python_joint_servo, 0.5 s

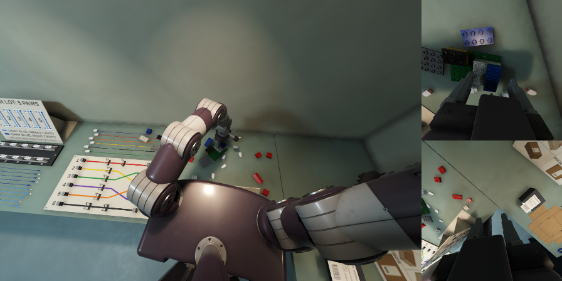R joints 61 -2 12 126 0 43 -31, 193 -427 403, 0 -1 -100, -49 -87 1, 42. L joints -18 70 22 61 0 27 75, 498 42 56, 0 0 -100, 83 -56 0, 78. Torso joints 847. Base. Head 12 60. Camera 8 12 926, 49 10 -87, 21 -98 0
right.servo_j([1.062, -0.038, 0.218, 2.196, -0.007, 0.759, -0.539])
right.gripper.move(0.042)
left.servo_j([-0.323, 1.221, 0.378, 1.070, -0.005, 0.473, 1.305])
left.gripper.move(0.078)
torso.move(0.847)
base.move(0.000, 0.000, 0.000)
head.move(0.208, 1.047)

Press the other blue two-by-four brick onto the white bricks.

right.servo_j([1.061, -0.036, 0.218, 2.195, -0.007, 0.759, -0.538])
left.servo_j([-0.186, 1.125, 0.418, 1.159, -0.005, 0.440, 1.344])
